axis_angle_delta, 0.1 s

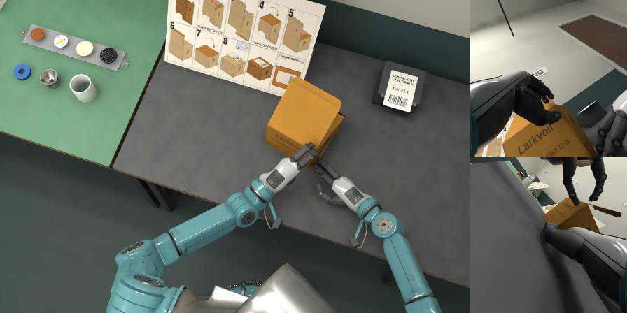R 517 -59 788, 37 30 -88, 44 78 45, 23, tips 54 89 72, 23 125 114, 4 129 119. L 520 33 950, 81 -45 -38, -33 18 -93, 30, tips 15 -24 124, 21 -69 125, 4 -70 125. Base. Camera 90 83 2102, 30 11 -95, 32 -95 0

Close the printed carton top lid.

right position: -0.1 -0.3 -0.9; rotation: -0.83 0.56 0.03 1.9; gripper: 0.9; thumb: 0.0 0.0 0.0; index: 0.3 0.4 -0.3; middle: 0.2 -0.6 0.3
left position: 0.0 0.0 0.0; gripper: 3.0; thumb: 0.0 0.0 0.0; index: 0.0 0.0 0.0; middle: 0.0 0.0 0.0
base: 0.0 0.0 0.0
